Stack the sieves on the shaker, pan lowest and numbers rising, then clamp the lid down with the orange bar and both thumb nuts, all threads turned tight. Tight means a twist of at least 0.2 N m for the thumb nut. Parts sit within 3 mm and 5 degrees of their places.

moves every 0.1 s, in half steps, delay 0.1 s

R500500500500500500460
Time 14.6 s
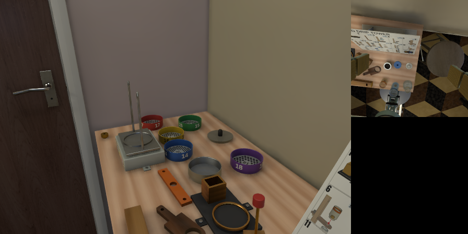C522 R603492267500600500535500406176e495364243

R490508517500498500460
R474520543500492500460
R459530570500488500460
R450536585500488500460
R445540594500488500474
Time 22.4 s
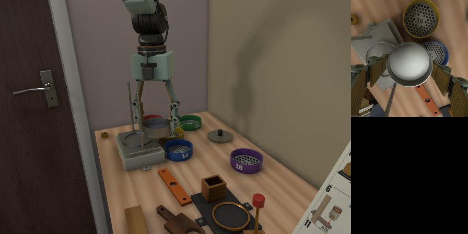C522 R479586445500600498597499477102e451424361

R437502492502492502500
R452512485502492502500
R469520489500492502500
R485518493
R496506498
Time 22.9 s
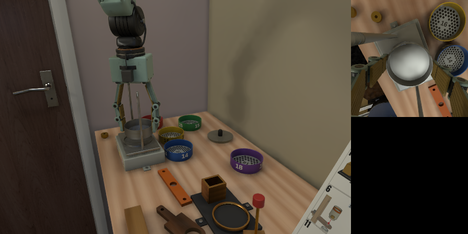C522 R463588445500600500599500485102e442422362

hold
hold
hold
R498502500
R496508498498500500500
R496510498
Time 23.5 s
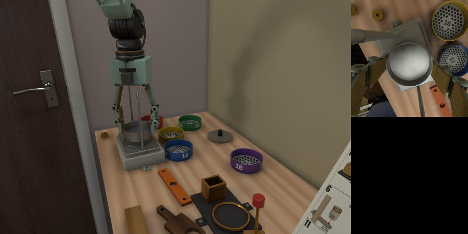C522 R463589444500600500599500485102e442422362

R498510500
R500508500
R500510500
R500510500
R500510500
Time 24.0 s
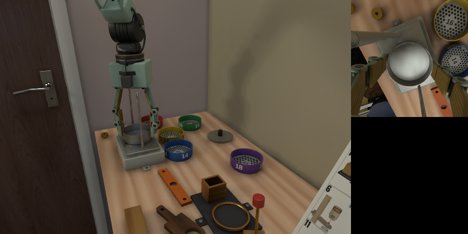C522 R463592444500600499599500485102e442424364

R500510500
R500510500
hold
R500500500
hold
hold
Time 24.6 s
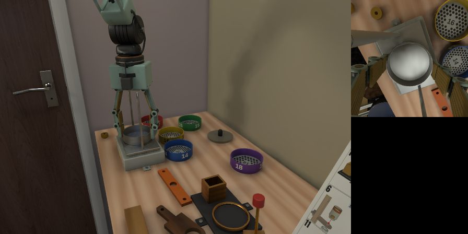C522 R462593444500600499599500485102e442425364

hold
hold
hold
R502500500500500500520
hold
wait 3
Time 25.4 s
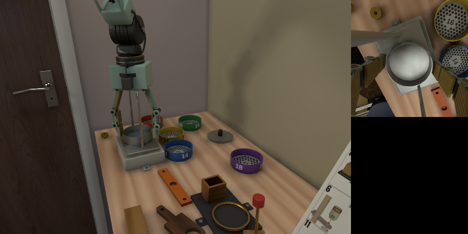C522 R463593444500600499599500485122e443425364

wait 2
R500496500
R500490500
R500468500
R500448500
R508432499500498500500
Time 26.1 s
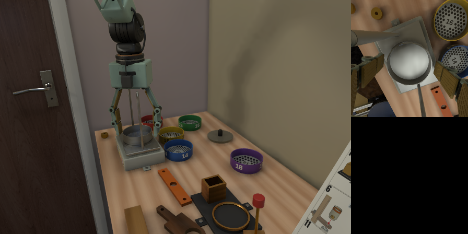C522 R463590444500600499599500485122e442423363

R518432498500496500500
R540446496498494500500
R560466494498494500500
R582494494498494500500
R596514493500494500500
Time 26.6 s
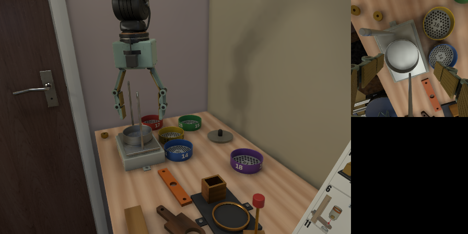C522 R470575444500600500599500489122e445415357

R602528492500494500500
R602538490500496500500
R598544492502496500500
R594552491502494498500
R582554492502494498500
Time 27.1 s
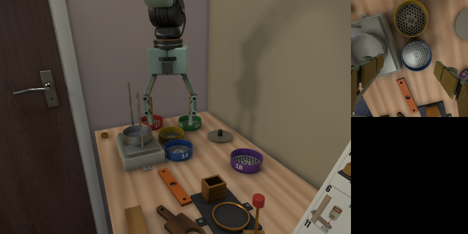C522 R495582442499600499600501494122e462424357

R564556496502494496500
R544554496502496496500
R524546498502496496500
R508528499502496498500
R502510502
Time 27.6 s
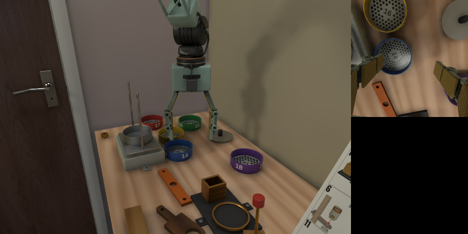C522 R510597440499600499600501499122e472437359

R500498500
hold
R500502500500500498460
R500508500500500500460
R500518500500500500460
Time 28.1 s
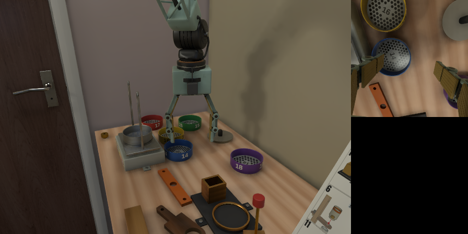C522 R510597440500600500600500500121e472437359

R500522500500500500460
R500522500502500500460
R500522502502500500460
R502522500500500500461
R500524502
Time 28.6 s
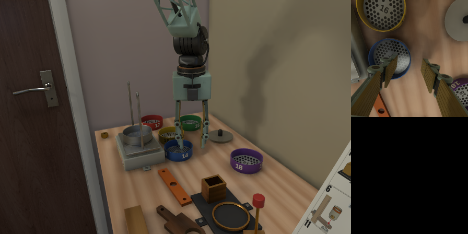C522 R511602441500600500600500500053e472440360

R500524500
R500516500
hold
hold
hold
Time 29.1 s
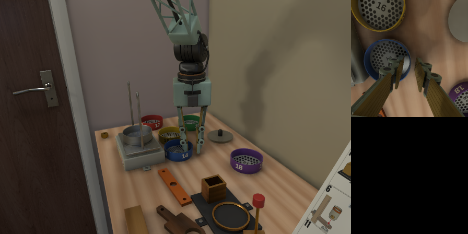C522 R511607441500600500600500500029e473443362

R500500500500500500472
hold
hold
hold
hold
hold
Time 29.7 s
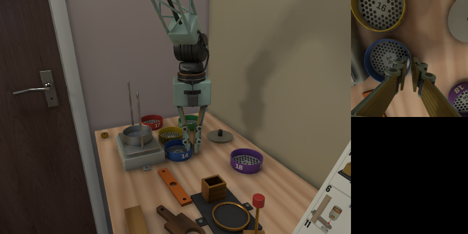C522 R511607441500600500600500500004e473443362

hold
hold
hold
R500496500
R500488500
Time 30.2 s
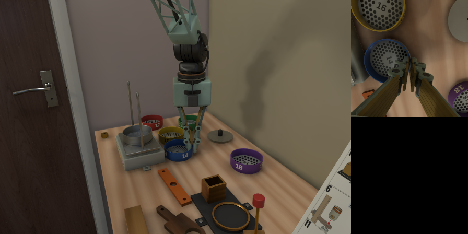C522 R511607441500600500600500500003e473443362

R500464500
R500438500
R498406500
R498388500
R494380503
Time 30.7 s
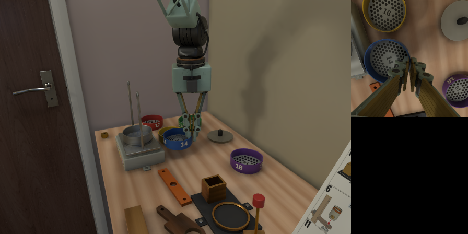C522 R510589441501600501600499500003e470430357

R488382501
R480384504
R472384505
R461388508498498500500
R451394509498496500500
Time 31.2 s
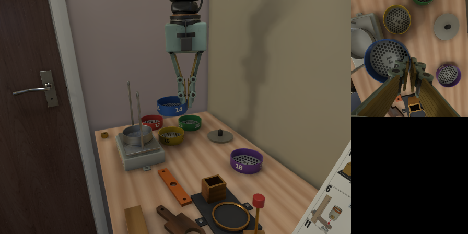C522 R506562441501600501600499500003e465416351

R439400510498494500500
R427412511498494502500
R421434512498494502500
R421458512
R429494511498496502500
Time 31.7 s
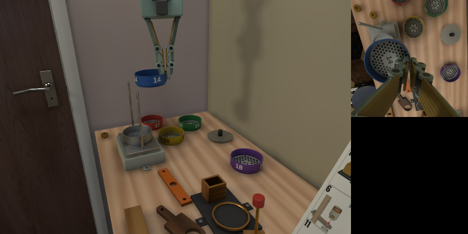C522 R488540444501600501600499505003e453401345

R439524510498494502500
R455566508498494502500
R469594507500494502500
R480612504502494502500
R490614501502494502500
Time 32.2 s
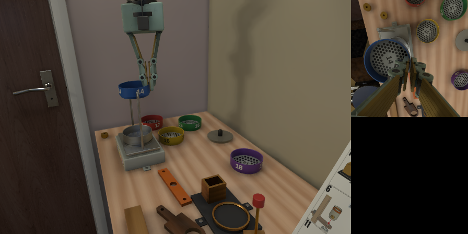C522 R475556446501600499599499510003e446407352

R498608500
R502600500502496500500
R502582498502496500500
R500562498502496500500
R500532500
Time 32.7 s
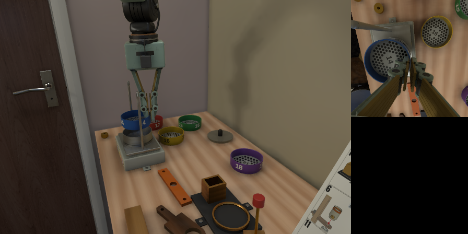C522 R475580446500600499599500514003e448420360

hold
R500498500
hold
hold
R500502500
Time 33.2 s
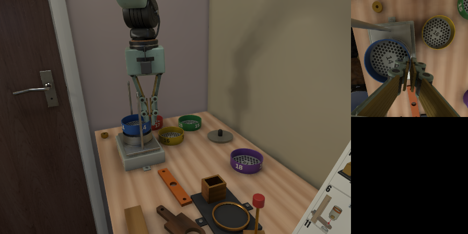C522 R475582446500600500599500514003e448421360

R500506500500498502500
R500510500
R500510500
R500508500
R500508500
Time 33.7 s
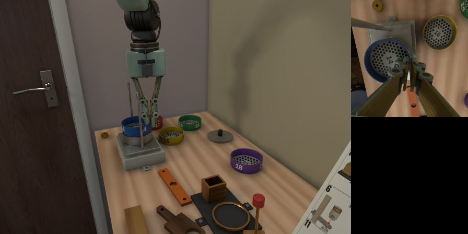C522 R475584446500600500599500515003e449422361

R500510500
R500510500
R500510500
R500510500
hold
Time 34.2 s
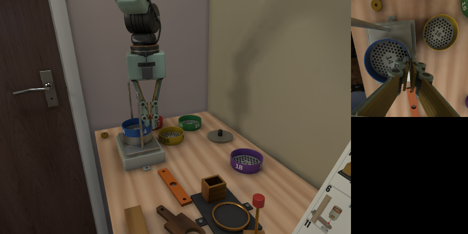C522 R475585446500600500599500515003e449423361

R500500500
hold
hold
hold
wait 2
R500500500500500500540
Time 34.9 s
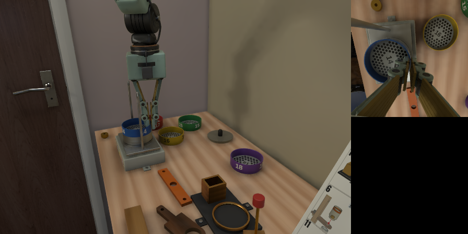C522 R475585446500600500599500515003e449423361

R500500500500500500540
R500500500500500500540
R500500500500500500540
R500500500500500500540
R500500500500500500540
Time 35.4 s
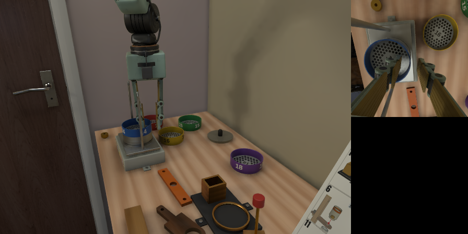C522 R475585446500600500599500515055e449423361

R500500500500500500540
R500500500500500500540
R500500500500500500538
hold
hold
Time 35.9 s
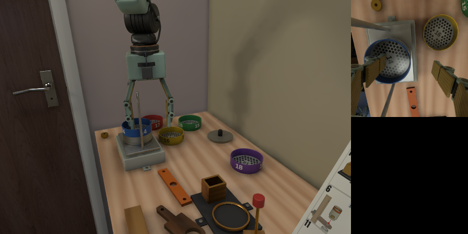C522 R475585446500600500599500515120e449423361

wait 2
R500496500
R500488500
R500466500
R502446502
R507436509
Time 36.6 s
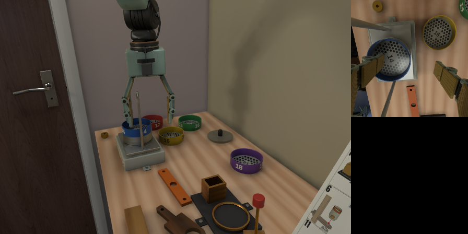C522 R475581446500600500599500515122e449421360

R514444521500502500500
R528464541502504500500
R542484558502506502500
R554510575506508501500
R558528583508510501500
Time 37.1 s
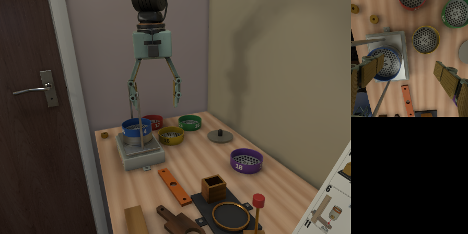C522 R483571458499600502599501511122e452424361

R559538585512512499500
R561546586514514499500
R558552583514514499500
R558554583516514498500
R556556583516514498500
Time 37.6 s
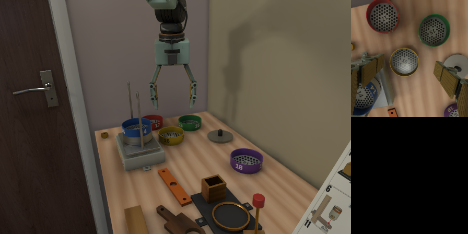C522 R496580477499600508600501501122e459445368

R556554581516514496500
R552554575516514496500
R545550566516514496500
R535544553516514496500
R526538540516512496500
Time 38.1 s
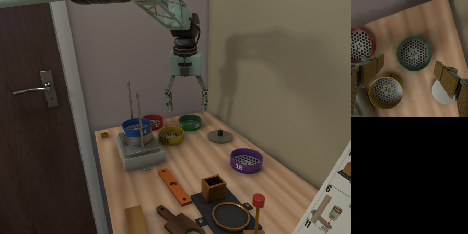C522 R509592495501599517599501488122e466478374

R514522523
R505510510
R498502502504502498500
hold
R500500500
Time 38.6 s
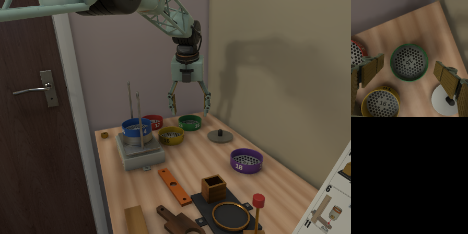C522 R511596499504597522599500483122e467483374

R502506502
R500520502
R500536502
R500548502
R500546500
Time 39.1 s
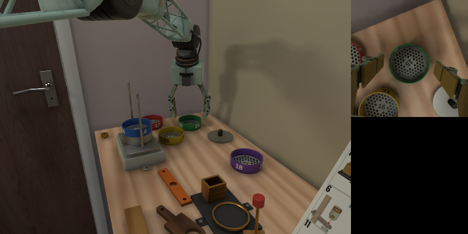C522 R512601499504597522599500483122e467485375

R500532500
R500520500
hold
hold
hold
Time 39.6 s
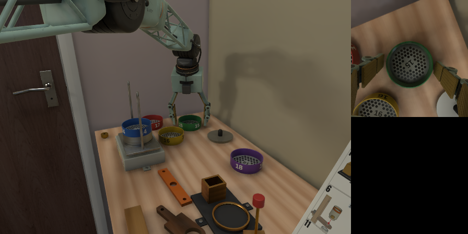C522 R512608499504597522599500483122e467491375

hold
R500502500500500500476
hold
hold
hold
hold
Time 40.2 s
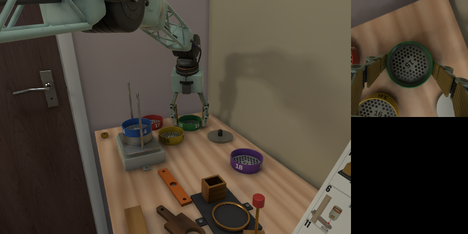C522 R512608499504597522599500483102e467491375

hold
R500498502
R500494502
R500486500500498500500
R500466498500496500500
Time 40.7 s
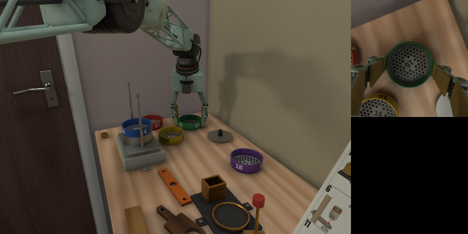C522 R512607499504597522599500484102e467490375

R498442496500496500500
R493416487498494500500
R486404477498492500500
R476406464498490500500
R468420457498492502500
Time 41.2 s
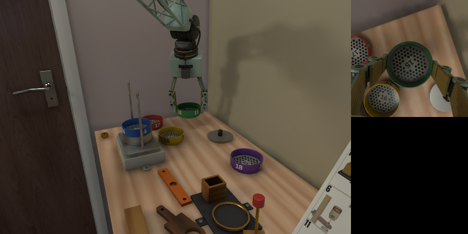C522 R509587495503597524599499490102e466464372

R458438444496492502500
R453448432496490502500
R446460421496490500500
R439472416494490503500
R437484414494490503500
